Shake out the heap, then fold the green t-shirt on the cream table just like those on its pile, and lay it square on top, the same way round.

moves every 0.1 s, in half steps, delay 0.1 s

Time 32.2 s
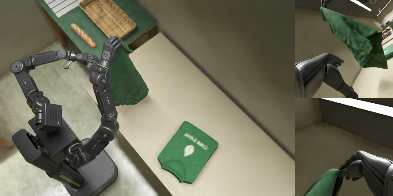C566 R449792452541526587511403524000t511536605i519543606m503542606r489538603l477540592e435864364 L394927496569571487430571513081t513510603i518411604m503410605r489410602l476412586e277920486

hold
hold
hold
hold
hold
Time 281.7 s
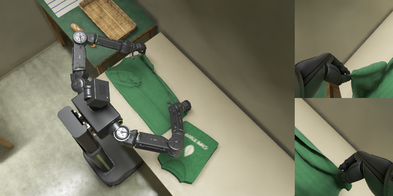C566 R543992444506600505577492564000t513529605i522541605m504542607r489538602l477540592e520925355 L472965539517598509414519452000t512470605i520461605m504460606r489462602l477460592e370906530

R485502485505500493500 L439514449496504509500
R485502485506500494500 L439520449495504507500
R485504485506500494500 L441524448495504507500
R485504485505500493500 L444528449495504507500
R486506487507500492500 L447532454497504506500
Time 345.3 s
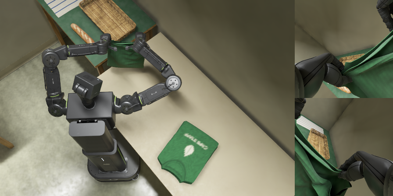C566 R470911528500597525498475597000t512532605i520543606m504543607r489538603l477540592e523897442 L423911528502597526494526404005t515476606i521458605m504458607r489462602l477460591e350861468

B477486482
Rt503526489 B471482477
B465479472
B460476468
B455474464
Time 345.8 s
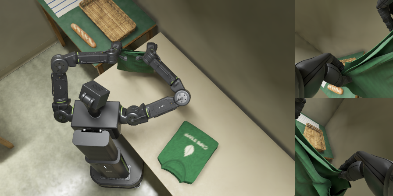C566 R493911504502597525508474596000t512532605i520543606m504544607r489538603l477540592e536897413 L445911507504597526485526405005t516476606i521458605m504458607r489462602l477460591e367861455

B450472461
B447469459
B444468456
B441467454
B439466452
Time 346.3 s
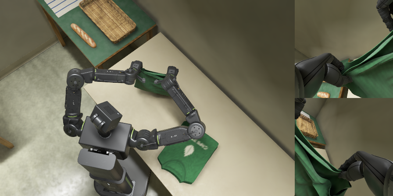C566 R524911457506597525523474594000t512532605i520543606m504544607r489538603l477540592e552897361 L478911469508597525470526408005t516476606i521459605m504459606r489462602l477460591e392861430

B438465452
B438465452
B439465452
B440466453
B442467454
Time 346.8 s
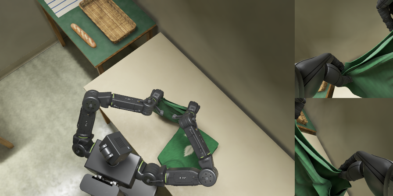C566 R550911399510597523540474588000t512533605i520543606m504544607r489538603l477540592e560897300 L507911419512597523454526415005t516476606i521459605m504459606r489462602l477460591e415861397

B444468456
B448470459
B452472462
B456474465
B460477469
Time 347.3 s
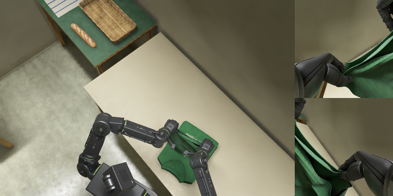C566 R563911348514597522553474581000t512533605i520543606m504544607r489538603l477540592e558897249 L524911374516597521441526423005t516476606i521459605m504459606r489462602l477460591e430862367

B466480473
B472483478
B478487483
B485491488
B491494493
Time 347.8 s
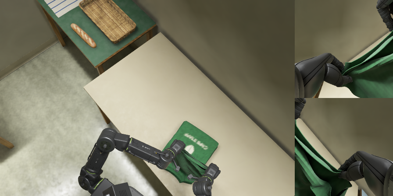C566 R567911321516597521559474577000t512533605i520543606m504544607r489538603l477540592e554897223 L529911350517597520436526428005t517476606i521459605m504459606r489462602l477460591e435862350

hold
hold
hold
hold
hold
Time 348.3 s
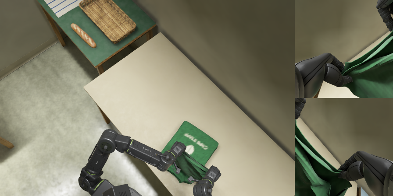C566 R567911320516597520559474576000t512533605i520543606m504544607r489538603l477540592e554897221 L530911349517597519435526428005t517476606i521459605m504459606r489462602l477460591e435862349

hold
hold
hold
hold
hold
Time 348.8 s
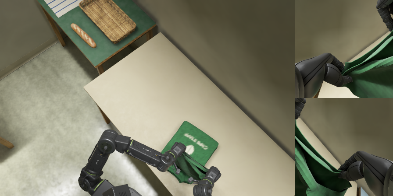C566 R567911320516597520559474576000t512533605i520543606m504544607r489538603l477540592e554897221 L530911349517597519435526428005t517476606i521459605m504459606r489462602l477460591e436862349

hold
L496498497
hold
hold
hold
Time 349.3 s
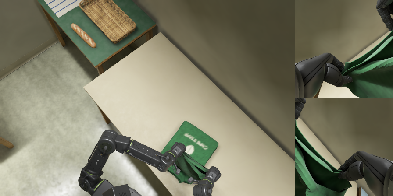C566 R567911320516597520559474576000t512533605i520543606m504544607r489538603l477540592e554897221 L530911349517597519435526428005t517476606i521459605m504459606r489462602l477460591e436861349

hold
hold
hold
hold
hold
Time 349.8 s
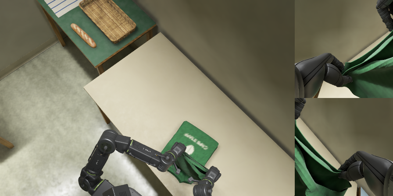C566 R567911320516597520559474576000t512533605i520543606m504544607r489538603l477540592e554897221 L530911348517597519435526428005t517476606i521459605m504459606r489462602l477460591e436861349

hold
hold
hold
hold
hold
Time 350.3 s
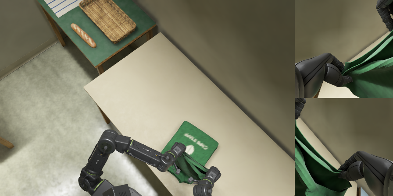C566 R567911320516597520559474576000t512533605i520543606m504544607r489538603l477540592e554897221 L530911348517597519435526428005t517476606i521459605m504459606r489462602l477460591e436861349

hold
hold
hold
hold
hold
hold
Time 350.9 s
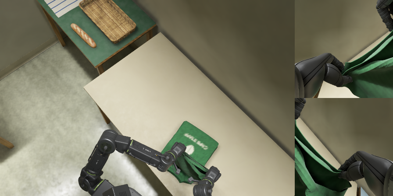C566 R567911320516597520559474576000t512533605i520543606m504544607r489538603l477540592e554897221 L530911349517597519435526428005t517476606i521459605m504459606r489462602l477460591e436861349

hold
R498498508 L499498510
R500498521502500499500 L500500521502500499500
R501496531 L501500531
R503496537503500496500 L500500537503500496500
R503496542 L502500540
